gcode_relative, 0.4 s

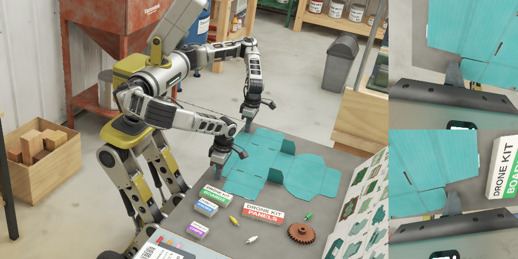R 406 -162 14, 0 0 -100, 8 -100 0, 0. L 379 204 13, 0 0 -100, 8 -100 0, 0. Base. Camera 842 -1420 1020, -34 78 -53, 89 45 9

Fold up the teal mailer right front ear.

T1 G91 G1 X-0.2 Y7.3 Z-2.7 A0.2 B0.1 C-0.2 S0.0
T2 G91 G1 X-0.1 Y-7.5 Z-3.3 A-0.3 B-0.1 C0.0 S0.0
